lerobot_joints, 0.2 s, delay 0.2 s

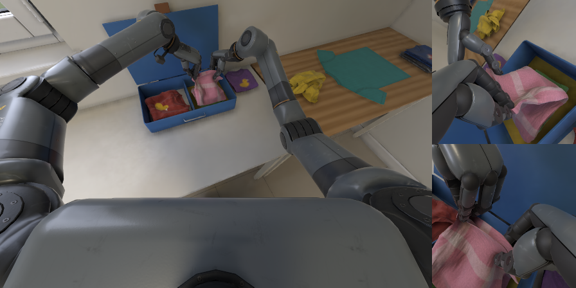R joints 48 11 -6 59 -131 69 161, 688 8 137, -10 31 -95, 81 57 10, 0, tips 17 39 123, 24 52 125, 6 51 124, -13 48 121. L joints 64 49 -55 85 92 -61 -40, 667 99 153, 16 6 -99, -19 98 3, 0, tips 16 -43 123, 24 -53 126, 6 -47 124, -13 -47 121. Torso joints 623. Base. Head 0 63. Camera 113 0 577, 45 0 -89, 0 -100 0
{"right_j1.pos": 48.2, "right_j2.pos": 11.4, "right_j3.pos": -5.7, "right_j4.pos": 58.5, "right_j5.pos": -131.0, "right_j6.pos": 69.3, "right_j7.pos": 161.1, "right_grip.pos": 0, "right_thumb_x.pos": 16.7, "right_thumb_y.pos": 39.1, "right_thumb_z.pos": 122.6, "right_index_x.pos": 23.9, "right_index_y.pos": 52.1, "right_index_z.pos": 125.2, "right_middle_x.pos": 5.6, "right_middle_y.pos": 51.0, "right_middle_z.pos": 124.5, "right_ring_x.pos": -12.6, "right_ring_y.pos": 47.6, "right_ring_z.pos": 121.4, "left_j1.pos": 64.3, "left_j2.pos": 48.8, "left_j3.pos": -55.5, "left_j4.pos": 84.9, "left_j5.pos": 92.0, "left_j6.pos": -60.9, "left_j7.pos": -40.0, "left_grip.pos": 0, "left_thumb_x.pos": 15.5, "left_thumb_y.pos": -43.2, "left_thumb_z.pos": 123.1, "left_index_x.pos": 24.0, "left_index_y.pos": -53.2, "left_index_z.pos": 125.8, "left_middle_x.pos": 5.6, "left_middle_y.pos": -47.0, "left_middle_z.pos": 124.3, "left_ring_x.pos": -12.6, "left_ring_y.pos": -47.2, "left_ring_z.pos": 121.2, "t1.pos": 622.5, "forward.pos": 0.0, "left.pos": 0.0, "turn_left.pos": 0.0, "pan.pos": -0.1, "tilt.pos": 63.0}

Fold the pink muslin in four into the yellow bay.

{"right_j1.pos": 51.3, "right_j2.pos": 9.9, "right_j3.pos": -5.4, "right_j4.pos": 50.6, "right_j5.pos": -131.1, "right_j6.pos": 66.0, "right_j7.pos": 157.8, "right_grip.pos": 0, "right_thumb_x.pos": 20.6, "right_thumb_y.pos": 67.0, "right_thumb_z.pos": 109.5, "right_index_x.pos": 21.9, "right_index_y.pos": 32.9, "right_index_z.pos": 115.9, "right_middle_x.pos": 5.6, "right_middle_y.pos": 41.0, "right_middle_z.pos": 119.3, "right_ring_x.pos": -12.8, "right_ring_y.pos": 47.5, "right_ring_z.pos": 121.4, "left_j1.pos": 64.3, "left_j2.pos": 45.7, "left_j3.pos": -55.5, "left_j4.pos": 77.5, "left_j5.pos": 92.9, "left_j6.pos": -60.9, "left_j7.pos": -44.3, "left_grip.pos": 0, "left_thumb_x.pos": 21.3, "left_thumb_y.pos": -71.4, "left_thumb_z.pos": 108.6, "left_index_x.pos": 21.8, "left_index_y.pos": -30.4, "left_index_z.pos": 115.2, "left_middle_x.pos": 5.6, "left_middle_y.pos": -38.0, "left_middle_z.pos": 119.1, "left_ring_x.pos": -12.7, "left_ring_y.pos": -47.9, "left_ring_z.pos": 121.2, "t1.pos": 622.5, "forward.pos": 0.0, "left.pos": 0.0, "turn_left.pos": 0.0, "pan.pos": -0.1, "tilt.pos": 63.0}
